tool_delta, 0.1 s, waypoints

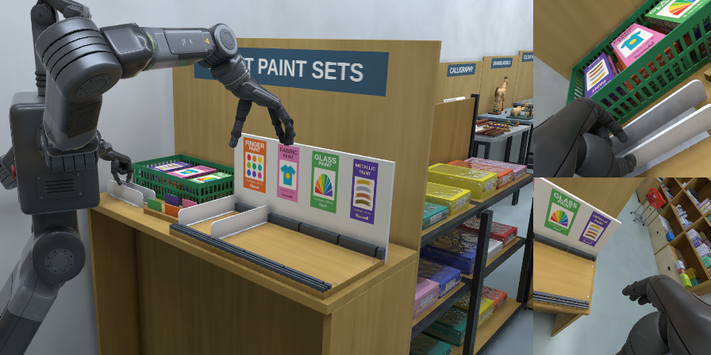R -12 208 1072, 0 100 0, 91 0 41, 96, tips 15 -12 123, 21 106 124, 4 106 125, -13 107 122, -28 104 102. L -542 533 1887, 7 99 7, -68 10 -72, 8, tips 15 -30 125, 16 -63 125, 6 -44 74, -10 -40 66, -22 -39 60. Base. Camera 613, 0 26 97, 100 -2 0

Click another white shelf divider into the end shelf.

R500500500500500500500 L500500512501500501499t500500500i500500500m500500499r500500500l500500500 B500500500
